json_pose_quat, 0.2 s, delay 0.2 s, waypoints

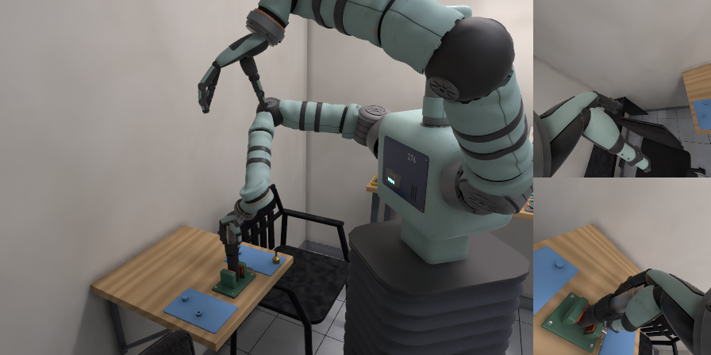R 480 -223 149, 0 -1 -100, 65 -76 1, 35, tips 13 12 105, 21 60 106, 6 60 107. L 478 102 613, 0 0 -100, -100 0 0, 81, tips 13 10 103, 18 -89 104, 3 -90 105. Base. Camera 546 729 722, -17 -91 -36, -98 20 -3
{"right": {"position": [0.480, -0.223, 0.149], "rotation": [0.004, 0.939, 0.345, -0.001], "gripper": 0.035, "thumb": [0.013, 0.012, 0.105], "index": [0.021, 0.060, 0.106], "middle": [0.006, 0.060, 0.107]}, "left": {"position": [0.478, 0.102, 0.613], "rotation": [0.000, -0.707, 0.707, -0.001], "gripper": 0.081, "thumb": [0.013, 0.010, 0.103], "index": [0.018, -0.089, 0.104], "middle": [0.003, -0.090, 0.105]}, "base": [0.000, 0.000, 0.000]}

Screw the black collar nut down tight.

{"right": {"position": [0.480, -0.223, 0.148], "rotation": [0.002, 0.969, 0.248, 0.000], "gripper": 0.018, "thumb": [0.017, 0.051, 0.091], "index": [0.018, 0.045, 0.101], "middle": [0.005, 0.045, 0.099]}, "left": {"position": [0.478, 0.102, 0.612], "rotation": [0.000, -0.707, 0.707, 0.000]}, "base": [0.001, 0.000, 0.001]}
